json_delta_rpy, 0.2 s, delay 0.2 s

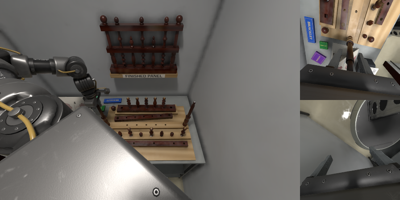R 9 -298 622, 1 2 -100, 1 100 2, 110. L 249 560 1014, 0 0 -100, -77 -64 0, 46. Base. Head 39 50. Camera 109 49 1608, 50 41 -77, 63 -78 0

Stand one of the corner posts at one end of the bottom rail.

{"left": {"position": {"x": 0.8, "y": -0.5, "z": 1.0}, "rotation": {"roll": 0.0, "pitch": 0.0, "yaw": -0.3}, "grip": 0.00}}
